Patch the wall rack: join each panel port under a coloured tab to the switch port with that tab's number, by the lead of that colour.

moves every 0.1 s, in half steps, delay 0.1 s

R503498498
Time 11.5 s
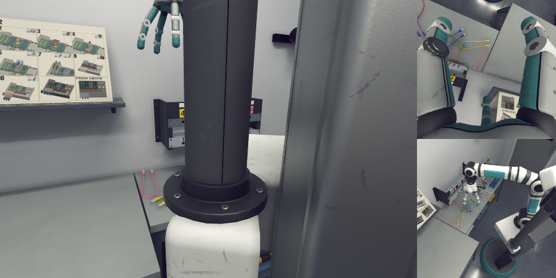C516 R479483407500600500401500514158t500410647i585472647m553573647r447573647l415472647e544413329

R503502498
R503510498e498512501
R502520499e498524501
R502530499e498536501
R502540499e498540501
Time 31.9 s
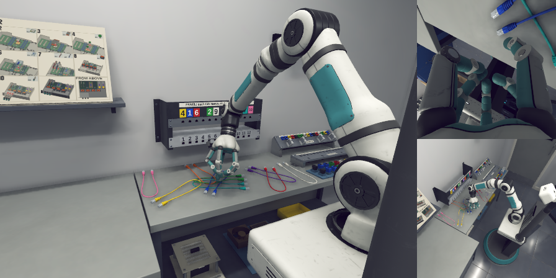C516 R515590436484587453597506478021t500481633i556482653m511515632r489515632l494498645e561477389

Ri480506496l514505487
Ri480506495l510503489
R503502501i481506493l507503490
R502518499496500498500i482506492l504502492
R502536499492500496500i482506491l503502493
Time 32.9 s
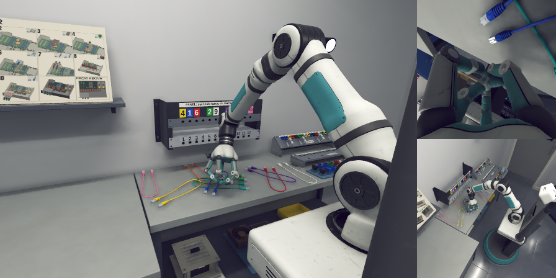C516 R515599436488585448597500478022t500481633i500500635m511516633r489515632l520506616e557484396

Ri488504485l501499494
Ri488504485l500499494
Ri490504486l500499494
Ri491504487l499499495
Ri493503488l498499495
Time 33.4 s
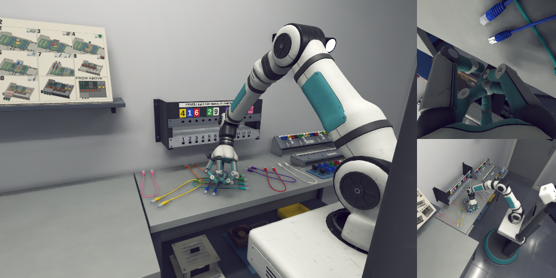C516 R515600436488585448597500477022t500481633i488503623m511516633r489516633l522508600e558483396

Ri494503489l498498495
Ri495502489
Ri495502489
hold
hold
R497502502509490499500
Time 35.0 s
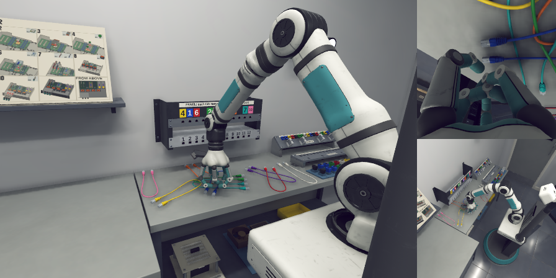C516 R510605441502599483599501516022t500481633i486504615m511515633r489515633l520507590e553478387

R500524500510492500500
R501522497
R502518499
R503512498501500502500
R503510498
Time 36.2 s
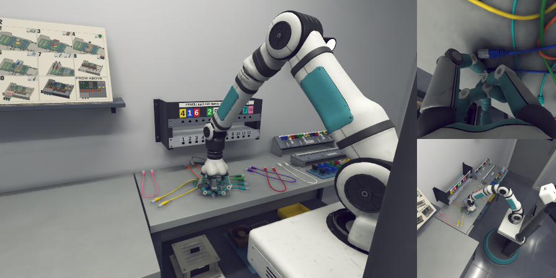C516 R509613442502600492597500523020t500481633i485504615m509513628r489515633l520507590e551480387

hold
Rt500509504m495493501r505493501
Rt500513505
Rt500518496m495493501r505493501
Rt500525483m496492500r506492497
Rt500525481m497491500r507491495
R506510494t500525481m498490500r508491495
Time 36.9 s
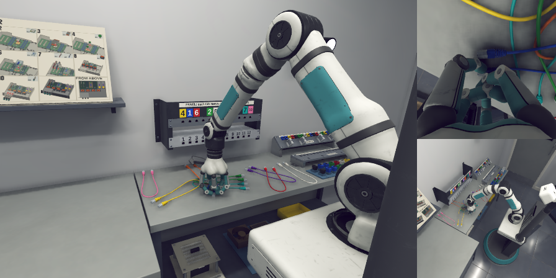C516 R509613442501600493597501523009t500488639i485504615m506512631r493509635l520507590e551480387

Rt500525481m498493500
hold
Rt500525480
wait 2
R508514494t500520485m499495499r506491494
R512516492494500499500
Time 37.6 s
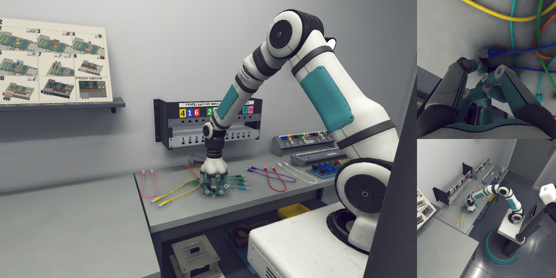C516 R509612442501600493597500523008t500490641i485504615m507513633r493510637l520507590e551479387

R512512492
R513506491
R512496492
R511484495497500499500m498497499
R517474500497498499500
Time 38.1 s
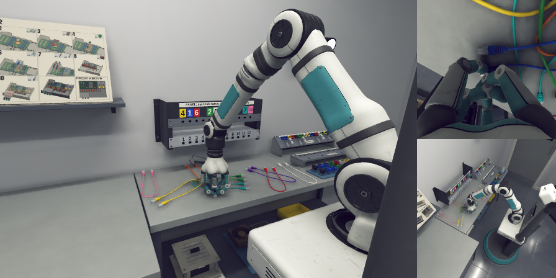C516 R510611441502600491597500524009t500492641i485504615m509513634r495512638l520507590e552479386

R529468504498496501500
R548472511500492500500t500517486m496493495r506488491
R565480514500488500500
R570484518500486500500t500518485m497494496
R570486518500484500500m497494497r507488491
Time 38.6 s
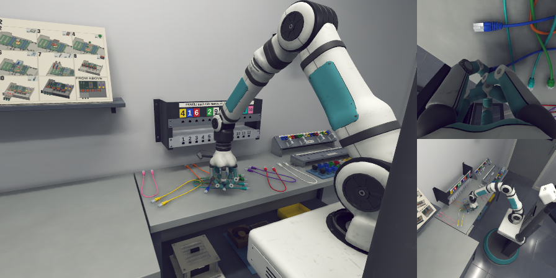C516 R519605443502600490596500529010t500494641i485504615m510516636r494513639l520507590e558475384

R571486519500482500500m497495497
R571486522500480500500
R568486526500476500500
R565488531500470500500
R562488535500468500500
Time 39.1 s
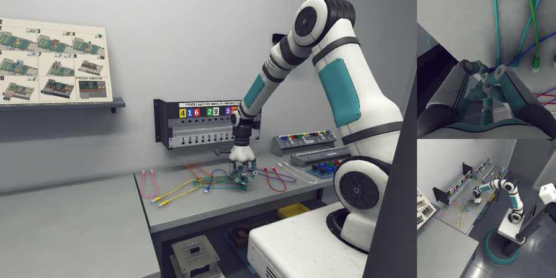C516 R538602449504600491589501546011t500495640i485504615m510517637r494514640l520507590e566473384

R561490536500466500500
R557490538502464499500
R555492538502464499500
R555492538500464500500
R555490538500464500500
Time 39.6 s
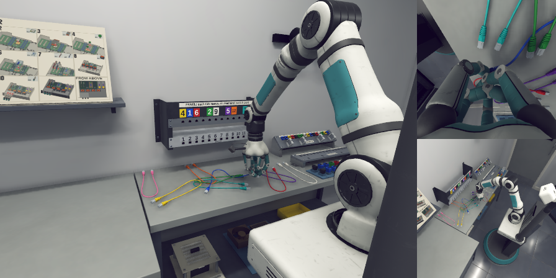C516 R553599460506600493570501572011t500496640i485504615m510517637r494515640l520507590e571474387

R553490539500464500500
R550490541500464500500
R545490545500464500500
R543488548502464499500
R538486552502464499500
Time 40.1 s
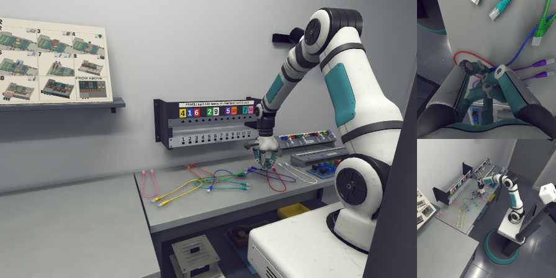C516 R565597470507600494545502589011t500495640i485504615m510518637r494515640l520507590e575476392

R531484556500464500500
R526484560500464500500
R520484561503466501500
R517482561503468501500
R517482561500468500500
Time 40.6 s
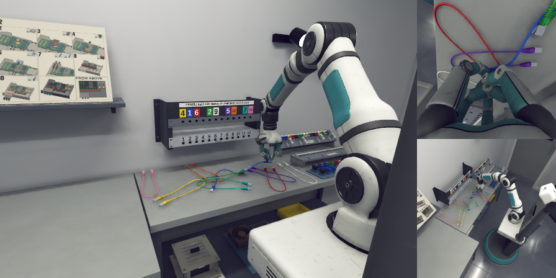C516 R574593487509600498510501599011t500495640i485504615m510518637r494515640l520507590e577482400

R518484563500468500500
R516486559500470500500
R510490537501480502500
hold
R501496497502500499500
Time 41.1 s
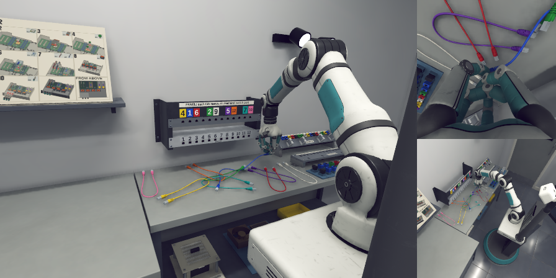C516 R578590502509600499484502599011t500496640i485504615m510518637r494515640l520507590e579490408

hold
hold
hold
hold
hold
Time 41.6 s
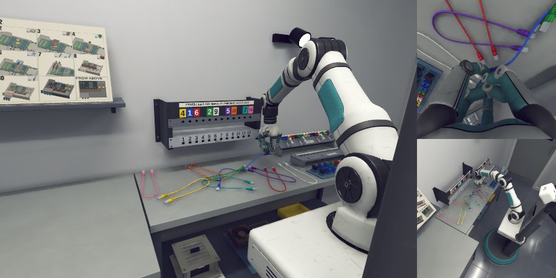C516 R578590502509600500484502599011t500495640i485504615m510518637r494515640l520507590e579489408

hold
hold
R501498497
hold
hold
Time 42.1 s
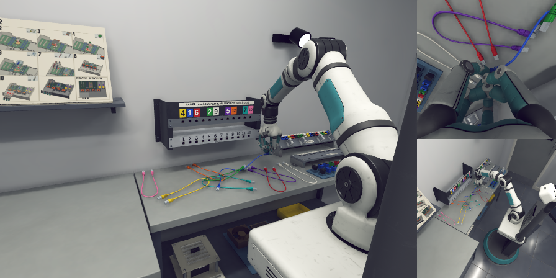C516 R578590502509600500484502599011t500496640i485504615m510518637r494515640l520507590e579489408

hold
R502512474501510502500
R502528450501520502500
R502534438503526501500
R499530438503526501500
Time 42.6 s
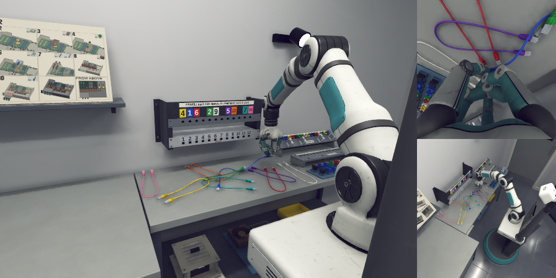C516 R578593497509600500491501600011t500496640i485504615m510518638r494515640l520507590e579487405

R496528437501526502500t500516485m497493496
R493526437500526500500m498494497
R492524435500524500500t500517485m498495498
R493522437500524500500
R494524448498520501500t500518484
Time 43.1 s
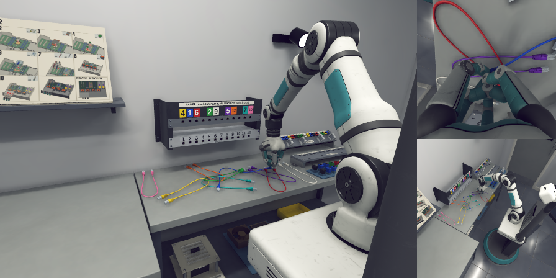C516 R577601481508600499515500599011t500497639i485504615m510519638r494515640l520507590e579480398

R496526462498514501500m498495498
R499526477500508500500
R499526488500504500500
R501526494
R501524497
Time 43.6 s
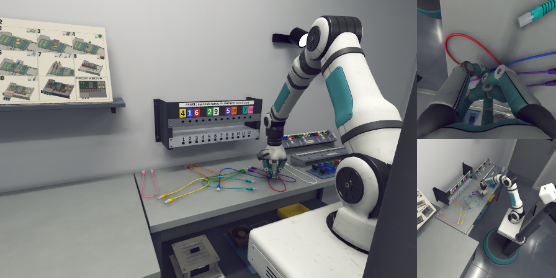C516 R576607472508600498526500597012t500497639i485504615m510520639r494516641l520507590e578479396

R502514499
hold
Rt500514487
Rr504491494
Rt500500497m499500500r497504499
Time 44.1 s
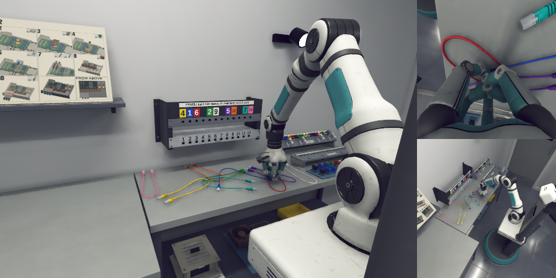C516 R576610472508600498526500596011t500498639i485504615m510520638r494516641l520507590e578480397

Rt500489503m498493501r494504503
R501508497t500489503m499492501r494501504
Rt500489503m501491501r498495502
Rt500489502m500492500r501497502
Rt500489502m499492500
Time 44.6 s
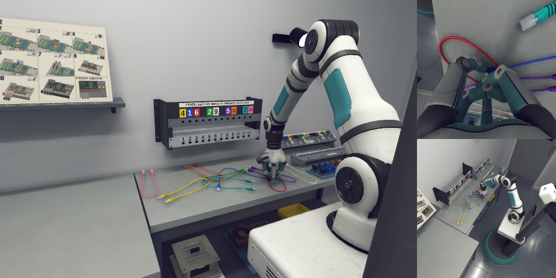C516 R575611472508600498526500596016t500487642i485504615m507512636r488517643l520507590e578480398

Rt500494500m499495500r502501500
Rt500499499m499501503
Rt500502498m501509506
Rt500502498m502515507
Rt500502498m500516507
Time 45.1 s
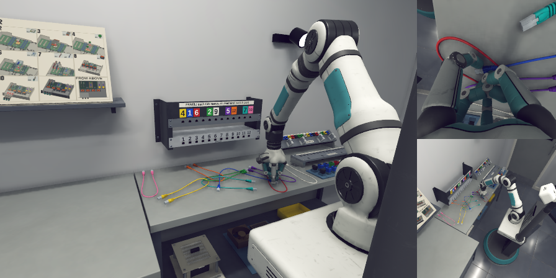C516 R575611472508600498526500596016t500478642i485504615m506506636r491516643l520507590e578480398

Rt500502498m499517507
Rt500502497m501516506
Rt500502497m505510505r501499500
Rt500503497m504495502r501498501
Rm504489501r501497501
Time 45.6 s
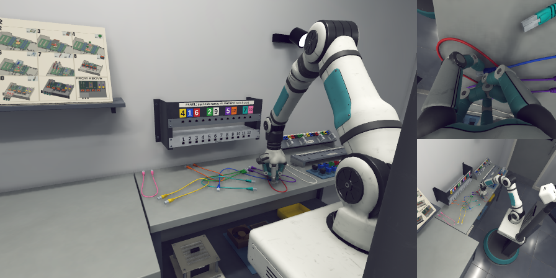C516 R576612472508600498526500596024t500482638i485504615m505523642r491516643l520507590e578480398

Rm504489501r500499502
Rm504489500r500500501
R502500499m504489499
R502502499m503493501r499502502
Rt500501497m501499502r498502502
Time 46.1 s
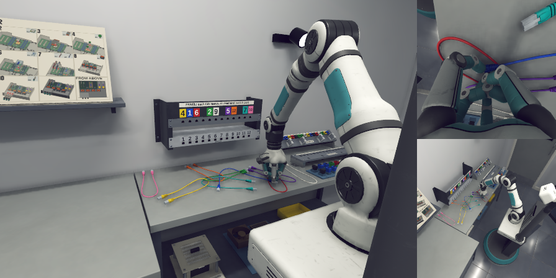C516 R576611472508600498526500596015t500484637i485504615m511509643r492514645l520507590e578480398

R502502499499500498500t500500498m498508503r497504503
R503504498t500499498m497514503
R504502499t500499498m496512501r497505502
R504492499
R502478499
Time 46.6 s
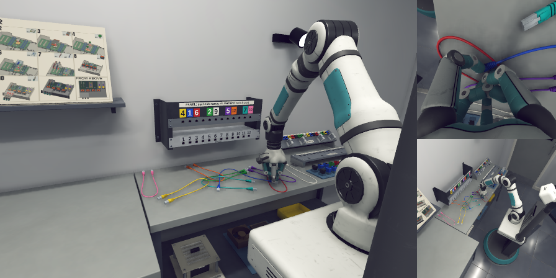C516 R576611472509600498526500596017t500482635i485504615m507514644r491515645l520507590e578480398

R492464503t500502503m503497501r501498499
R482456510r502496499
R472456519499500496500m502495501
R463456527t500500502r501497500
R457456529499500496500t500499503
